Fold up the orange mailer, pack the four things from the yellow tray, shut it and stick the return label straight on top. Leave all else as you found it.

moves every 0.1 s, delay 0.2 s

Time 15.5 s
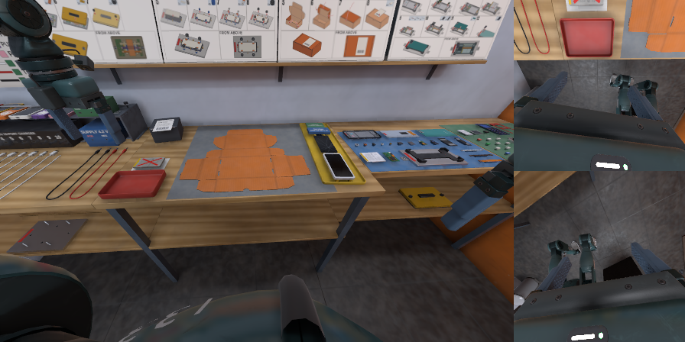C540 R587556283500600501598500481110e631515224 L408550339500600501598500483110e385497267

hold
R500498500 L500498500
R500491500e500491500 L500491500e500491500
R500483500e500482500 L500483500e500482500
R500476500e500476500 L500476500e500476500
R500472500e499475500 L500472500e501476500
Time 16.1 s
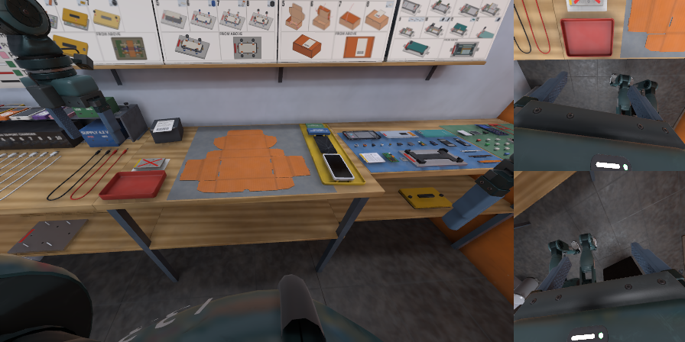C540 R587555283500600501598500481110e631515224 L408550339500600501598500483110e385496267

R500473500e499476500 L500473500e501477500
R500477500e500478500 L500477500e500478500
R500480500e500479500 L500480500e500478500
R500480500e500479500 L500480500e500478500
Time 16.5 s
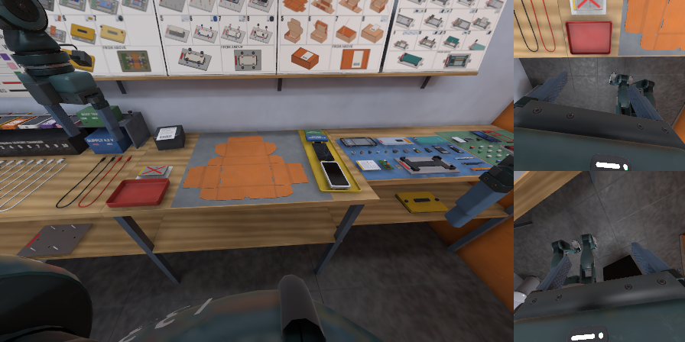C540 R587554283500600501598500481110e631515224 L408548339501600501598500483110e385497267

R500482500e501480500 L500482500e499480500
R500488500e501485500 L500488500e498484500
R500496500
hold
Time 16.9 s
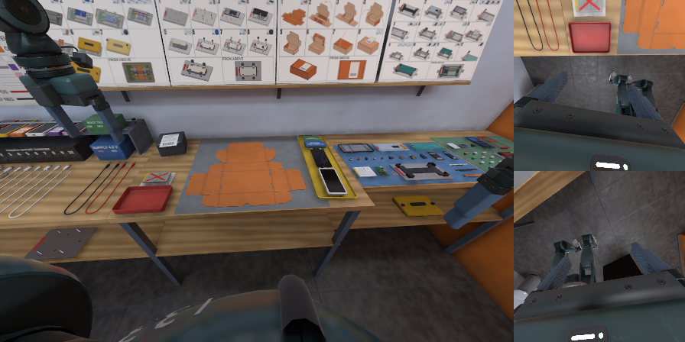C540 R587556284500600501598500481110e631515224 L408550339500600501598500483110e385497267

hold
hold
hold
B503500502
B512499508
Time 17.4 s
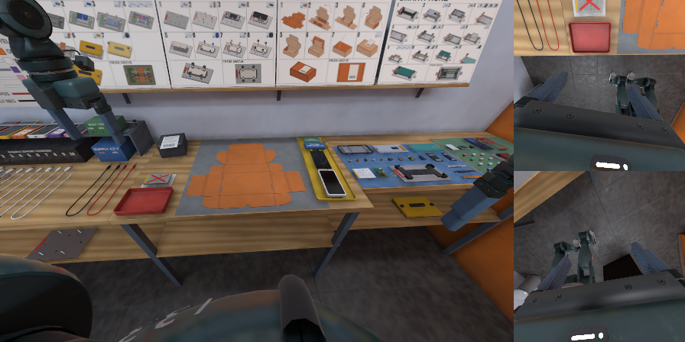C540 R587556283500600501598500481110e631515224 L408551339500600501598500483110e385497267

B526499517
B541499527
B553499534
B559499538
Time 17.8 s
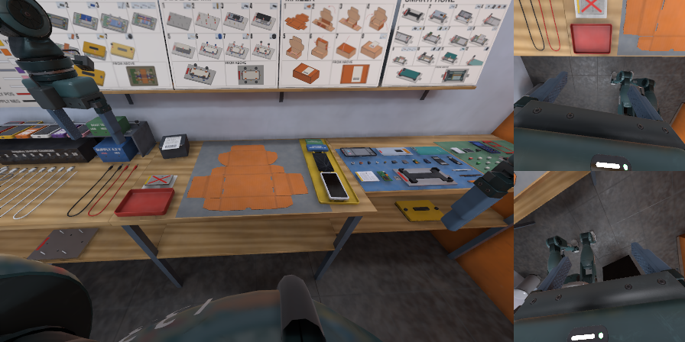C540 R587556284500600501598500481110e632515225 L408550339501600501598500483110e385497268

B563499541
B562499541
B556499537
B548499532
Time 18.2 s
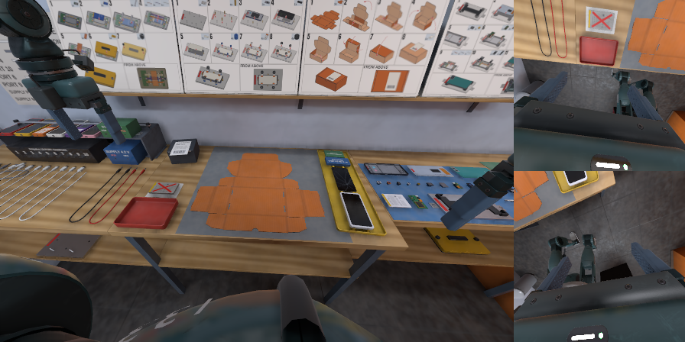C540 R587556284500600501598500481110e631515224 L408550339500600501598500483110e385497267

B536500524
B522500515
hold
hold
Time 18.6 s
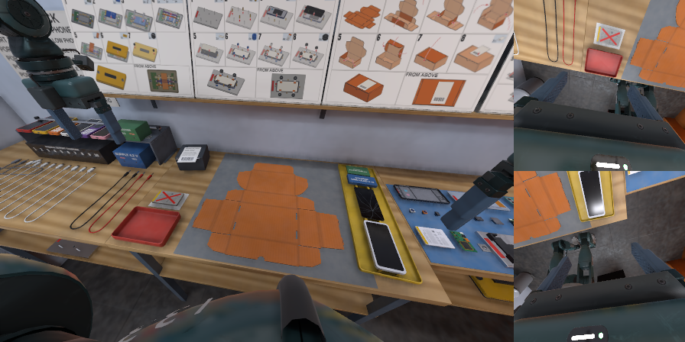C540 R587556283500600500598500481110e631515225 L408551339501600500598500483110e385497267

hold
hold
hold
hold
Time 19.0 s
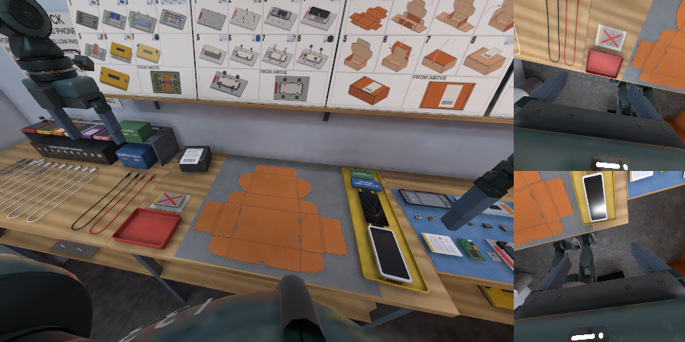C540 R587556284500600501598500481110e631515224 L408550339501600501598500483110e385497267

hold
hold
hold
R502501500500502501500
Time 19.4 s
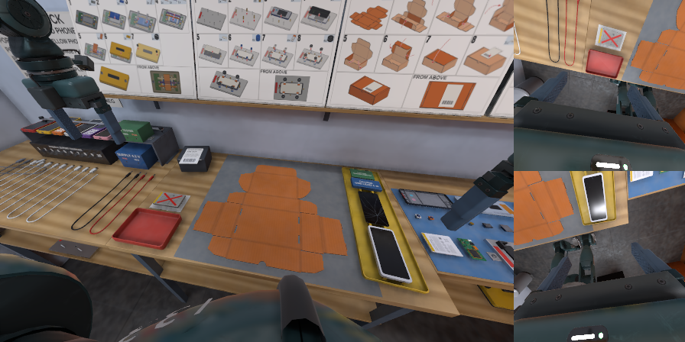C540 R587556284500600501598500481110e631515224 L408550339500600501598500483110e385497267

R504502501501503502500
R506502501501505503500e502507493
R507503502501506504500e502507492
R508504502501507506500e503511490
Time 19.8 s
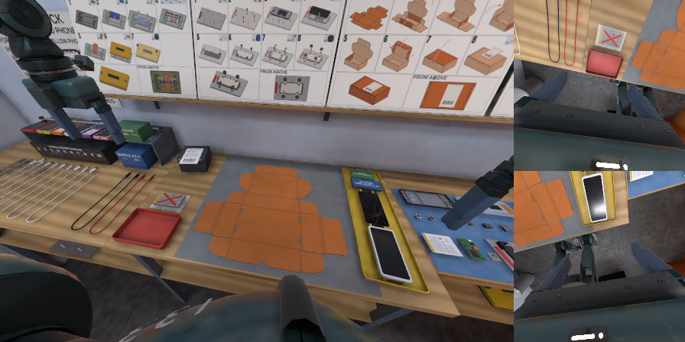C540 R588556284498600501598502478110e632517223 L408550339500600501598500483110e385497267

R509506503502509507500e504515489
R510508503502510507500e504518489
R510509504502510508500e504521489
R510511505501510510500e503522490
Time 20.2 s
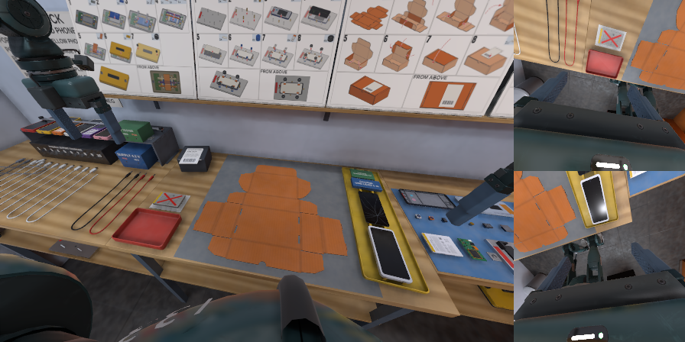C540 R592559285490599504594511467110e634523218 L408551339501600501598500483110e385497267

R508513506501510511500e503526492
R506515508501510512500e503530494
R503518510501510513500
R500520512501509513500e501534500 Le500500500
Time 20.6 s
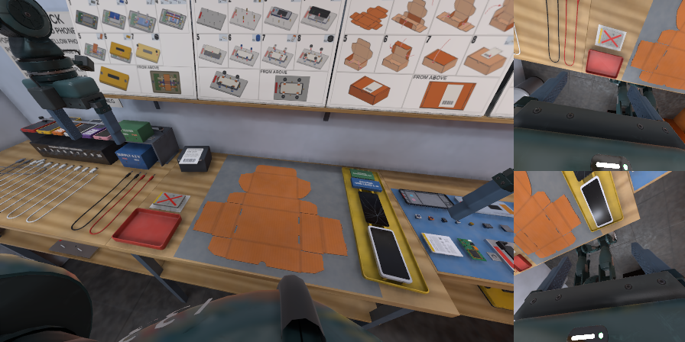C540 R596563286478597508587523456110e635530215 L408551339501600501598500483110e385497267

R495522514500508514500e500536504
R489521517500506514500e498538511
R484523520499505514500e497537515
R478522523499503514500
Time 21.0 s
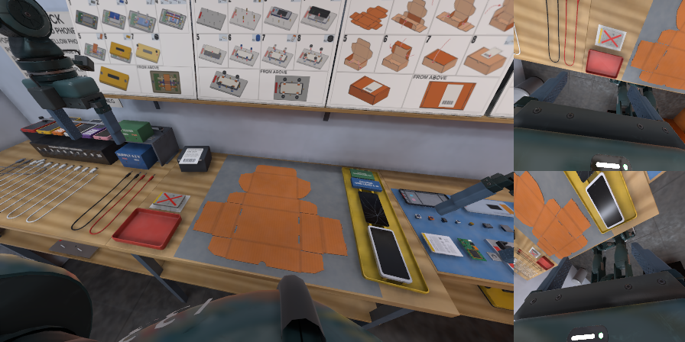C540 R596571291461591513574540446110e635544215 L408550339500600501598500483110e385497267

R471523524498501513500e493534526
R465520526498499512500e491530531
R459518526497497511500e489527536
R453516526497495509500e487522541
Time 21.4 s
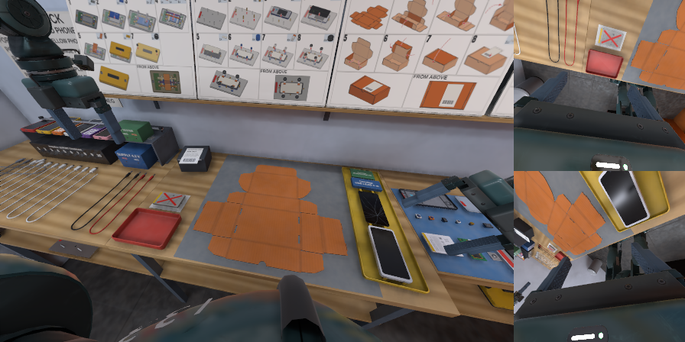C540 R585582302442580512561553441110e632563227 L408550339500600501598500483110e385497267

R448514525497493507500e485517545
R446511522497492504500e484510546
R444510520498491501500e482505547
R444509516499490499500e480498548
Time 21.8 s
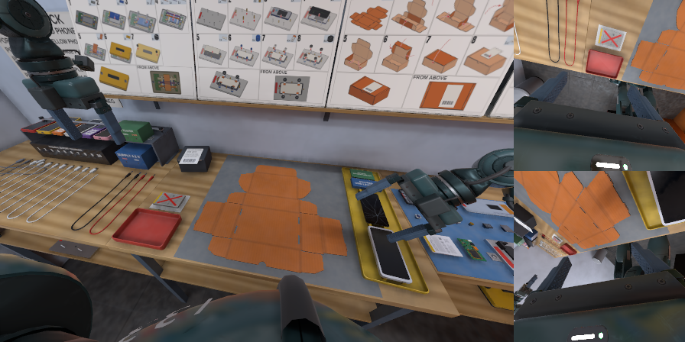C540 R565589313432573503559557443110e626571246 L408551339500600501598500483110e385497267

R445508513499490496500e478493547
R448508510499490494500e477487546
R452509507500490492500e475483544
R457510505501490489500e475480540
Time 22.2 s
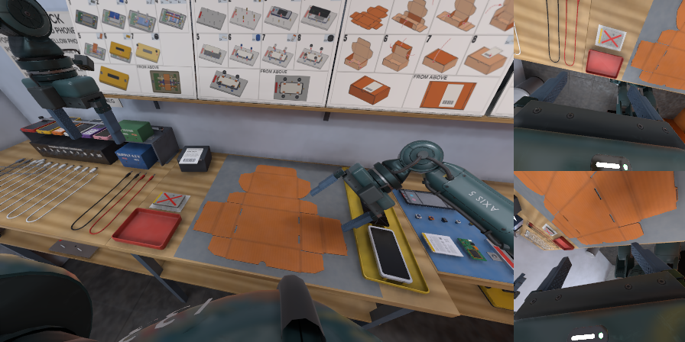C540 R544592319434575492567555450110e619570261 L408550339500600501598500483110e385497267

R464510504503491488500e474476537
R469512503504491487500e475473533
R476512503504492486500e475471529
R482512504505494485500e475471525
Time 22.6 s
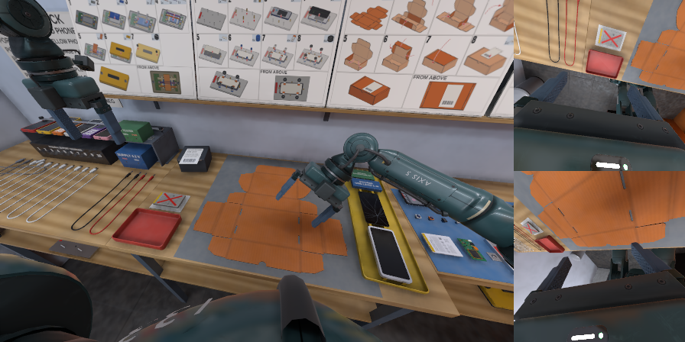C540 R525596321447584484581544462110e608561279 L408551339500600501598500483110e385497267

R488511505505494485500e476471521
R493511507506495486500e476472518
R497509508506496487500e479472514
R500507509506497487500e480475511
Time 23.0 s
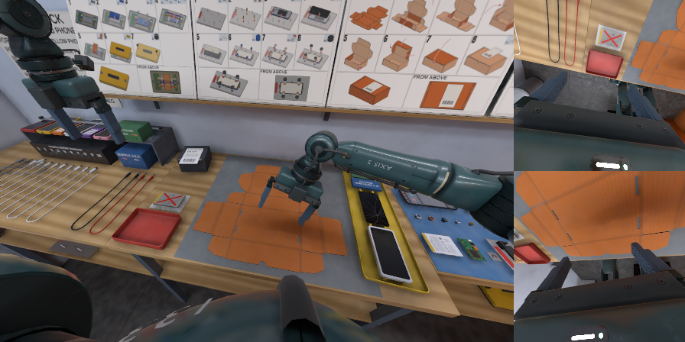C540 R517601323468594486592527473110e597549290 L408550339500600501598500483110e385497267

R502506509506497488500e481479509
R503504509506498490500e483479507
R505504508505499491500e486483505
R505502507504499492500e489485503
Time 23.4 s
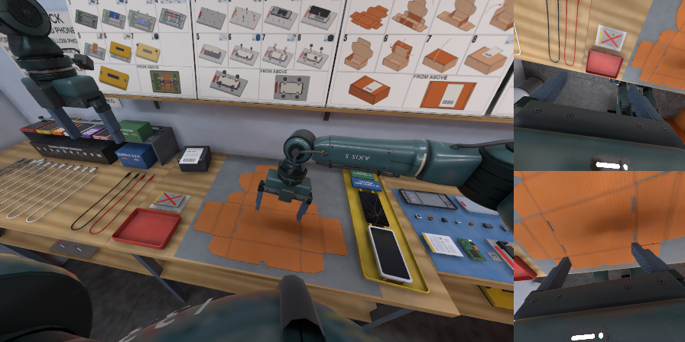C540 R516604327487599493597512480110e589539295 L408550339500600501598500483110e385497267

R504501506503499494500e492490502
R503500504503499496500e493493502
R502500503e496495501
Re499497500
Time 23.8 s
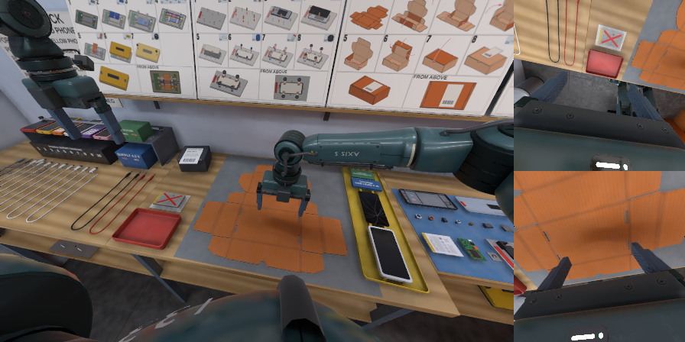C540 R518605330499600499598501482110e583532296 L408550339500600501598500483110e385497267

hold
hold
hold
L499501499
L496501498500498498500
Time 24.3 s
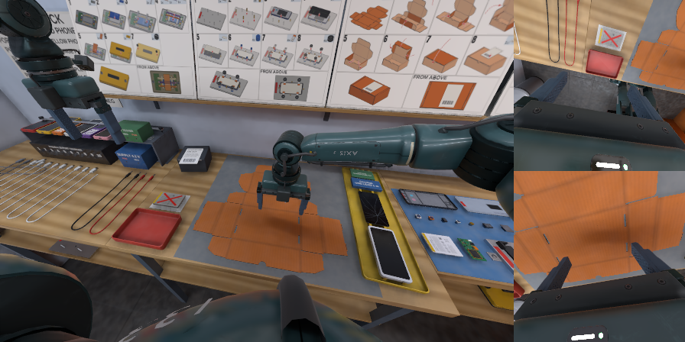C540 R519605330500600500598500482110e583531296 L408550339500600501598500483110e385497267

L493503495500495497500
L490505493499493495500
L489507491499492494500
L488510489498491492500
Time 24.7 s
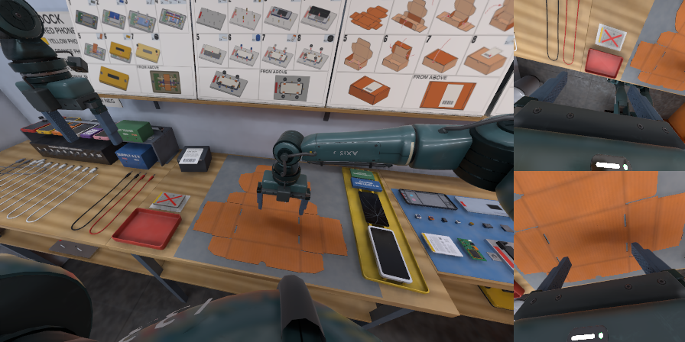C540 R519605330500600500598500482110e583531296 L406551338503600501599497487110e384498265

L490513488498490490500
L492517488497490488500
L497520488496490487500e483536491
L503524489495491486500e484541494
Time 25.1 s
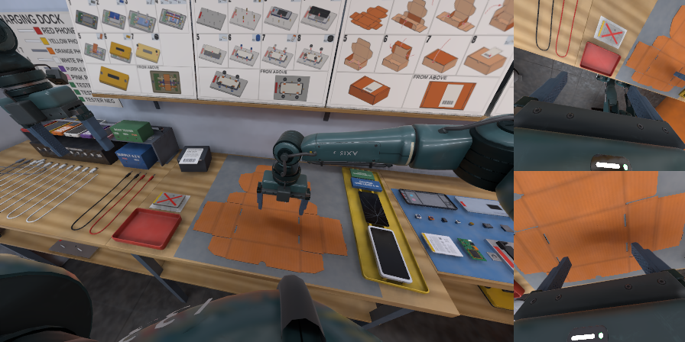C540 R519605330500600500598500482110e583531297 L401557333519598499598481503110e376509259

L510525491494493485500e487545499
L518526493492495484500e490548503
L527525497492497484500e494549510
L536524500491499485500
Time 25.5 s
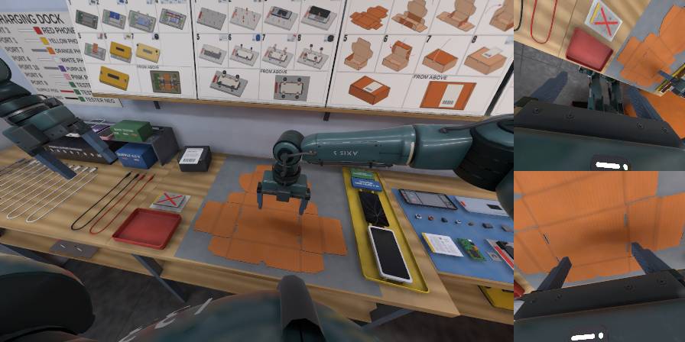C540 R519605330500600500598500482110e583531297 L403565329538593495592463515110e371523258

L542524503491502487500e505548525
L545528509492504491500e511543531
L546533518495505497500e518539539
L545540525497505502500e523534541
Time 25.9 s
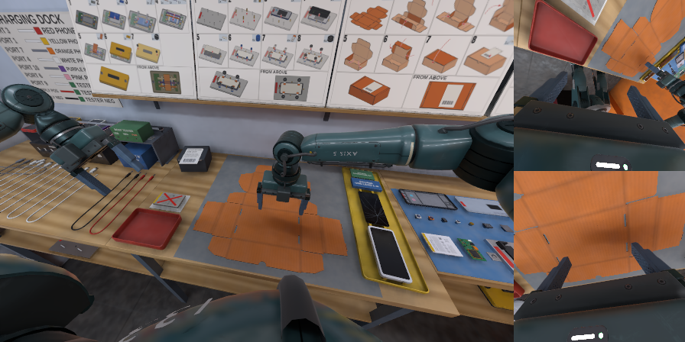C540 R519605330500600500598500482110e583531297 L418576329556582484583448521110e371543265

L544542527500505507500e527527542
L543540528502506510500e529517541
L544535527504507512500e531510540
L543528526507508513500e533504539
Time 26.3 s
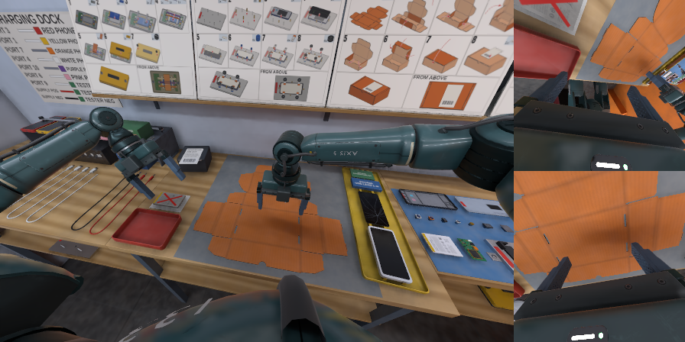C540 R519605330500600500598500482110e583531296 L437593339550583477587453516110e380558281

L539522524508508514500e532498535
L536517523510508515500e533495533
L531511522510508514500e531490529
L527506520511508513500e529488525
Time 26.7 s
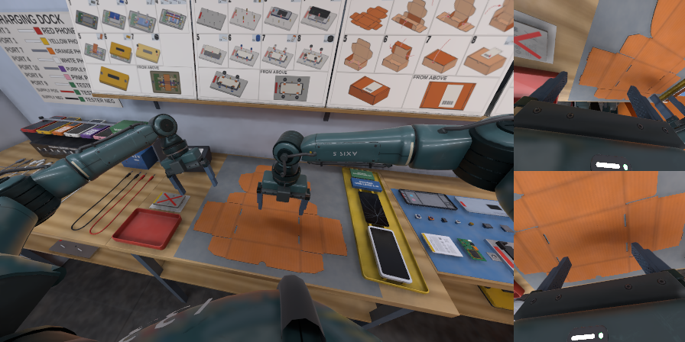C540 R519605330500600500598500482110e583531296 L456605351527594481596472500110e397559302

L523503519511507512500e526489520
L519501517510506511500e523490516
L515499515508505509500e520490513
L511498511507504507500e514491509
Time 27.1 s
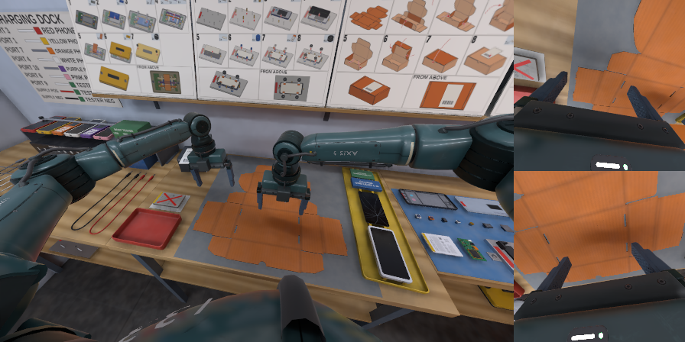C540 R519605330500600500598500482110e583531297 L465607358510599491599489488110e406556309

L507499507505502505500e510494506
L504499504503501503500e505496503
L501499502
hold
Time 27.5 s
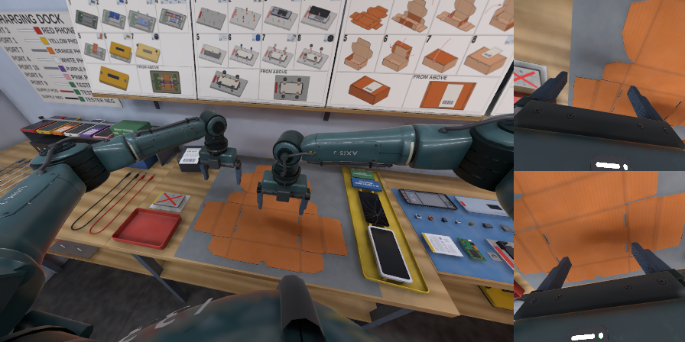C540 R519605330500600500598500482110e583531296 L470606362500600500598500483110e413552314

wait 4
L500501499
hold
hold
R500505499 L499504500500500500460
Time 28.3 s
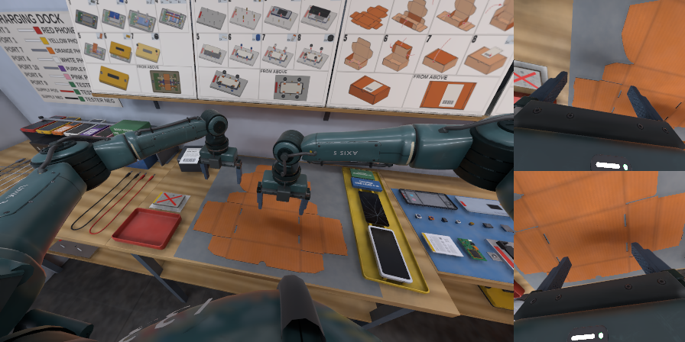C540 R519605330500600500598500482110e583531296 L470606362500600500598500483110e413551314

R500527499 L500526500500501499460
R500547499 L500546500500501499460
R500538499 L500538500500501500460
R500514500 L500514501500500500460
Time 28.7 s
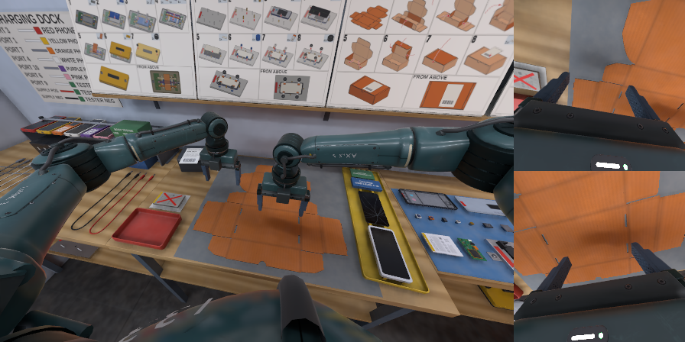C540 R519609330500600500598500482110e583534297 L470610363500600500598500482098e413553314

R500500500500500500500 L500500500500500500460
L500499499500500500460
R500500500 L500500500500500500460
L500500500500500500460
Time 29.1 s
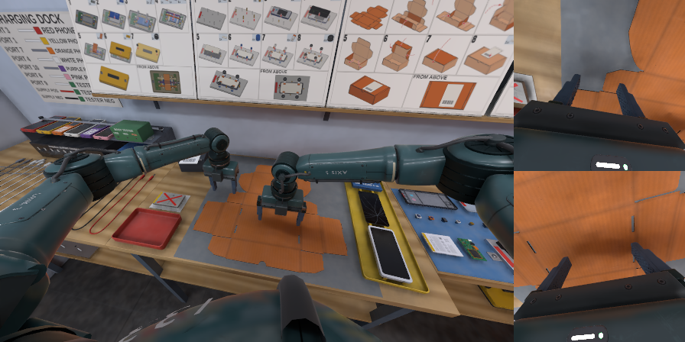C540 R519619330500600500598500482110e582539298 L470620363500600500598500482058e414558313

L500500500500500500460
L500500500500500500464
hold
hold
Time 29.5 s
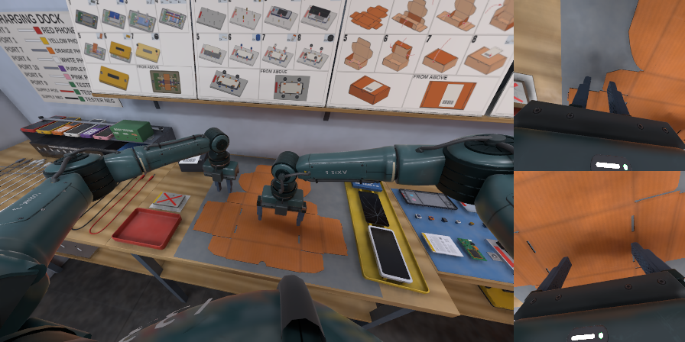C540 R519619330500600500598500482110e582539298 L470620362500600500598500482022e414558313

hold
R502509499 L498512498
R503518498 L497523496
R504520498 L496522496
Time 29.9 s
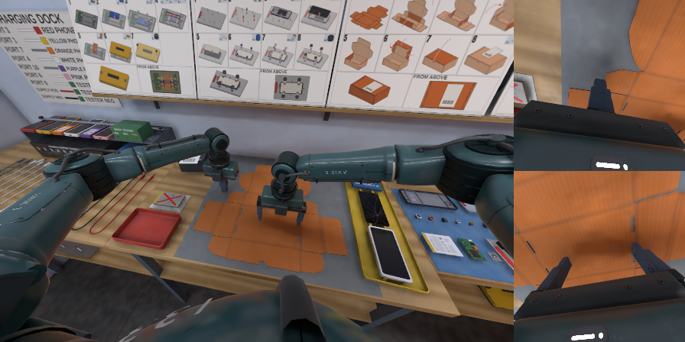C540 R519619330500600500598500482110e582539297 L470620362500600500598500482000e414558313

R503514499 L498512498
R503511499 L499505499
R502509499
R502510499
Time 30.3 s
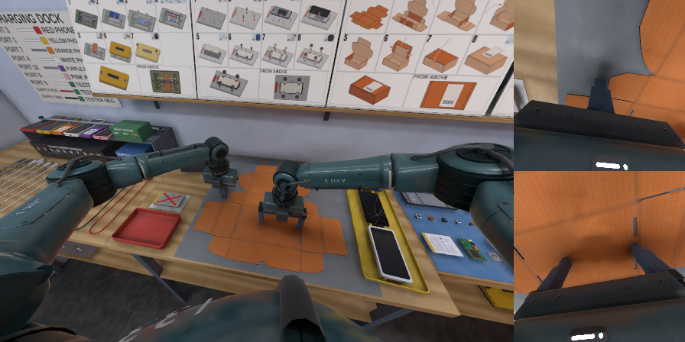C540 R520626329500600500598500482110e582543297 L468627361500600500598500482000e414561312

hold
hold
L504501499
L508499498
L508495498500500499500
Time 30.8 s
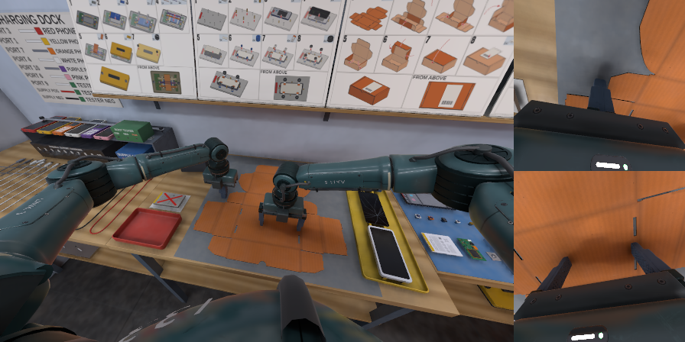C540 R520626330500600500598500482110e582543298 L469627362500600500598500482000e414561312

L505490500500500498500
L506484500499500494500
L510479499498500491500e493491499
L520474498497501489500
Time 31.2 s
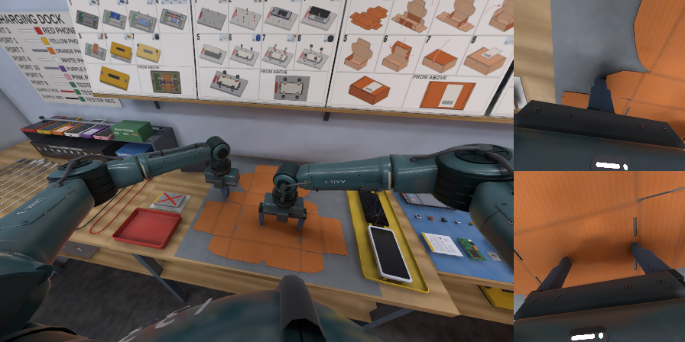C540 R520626330500600500598500482110e582543298 L471624361502600500598498482000e413560312

L530475496497501489500
L541486493498500490500
L547501492499500493500
L545518493499501496500
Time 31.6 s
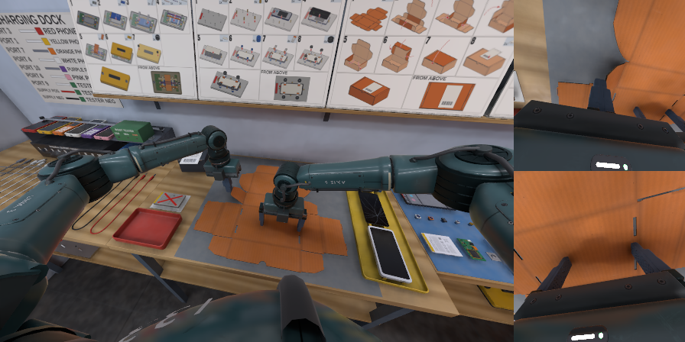C540 R520626330500600500598500482110e582543298 L477615360514599497597486482000e413558313

L536523495
L523526496
L512524498
L505515500
